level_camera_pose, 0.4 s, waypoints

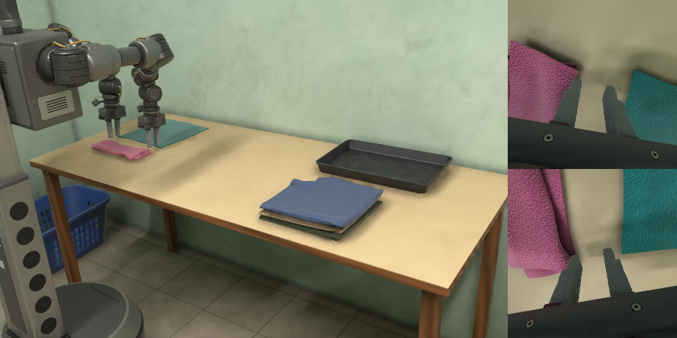R -457 764 2098, -7 99 -9, 58 11 81, 28. L -650 763 2242, -6 99 -9, 58 11 81, 28. Base. Camera 797, -2 39 92, 100 6 0
R386691775493599491558511581028 L338691810494599491558511581028 B500500500

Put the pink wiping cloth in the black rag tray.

R386689774495600493561509579031 L337689810495600493562508578031
